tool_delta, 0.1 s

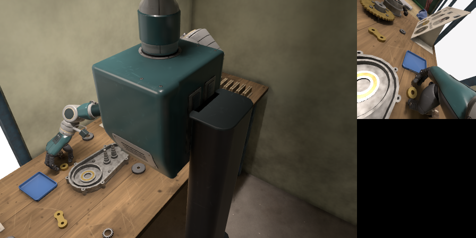R -458 830 774, 0 100 0, -73 0 -68, 43, tips 15 18 124, 23 76 125, 6 75 125, -10 40 66, -21 39 60. Base. Camera 861, 1 61 79, 100 -2 0

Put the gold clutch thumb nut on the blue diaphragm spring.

R499499505500500500501t500500500i500500500m500500500l501500500
